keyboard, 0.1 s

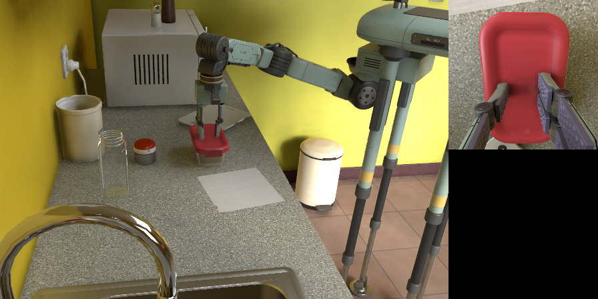R -23 565 1220, -1 100 -1, -98 -2 -20, 35. Camera 647, 2 46 89, 100 -4 0

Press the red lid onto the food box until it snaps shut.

> x1
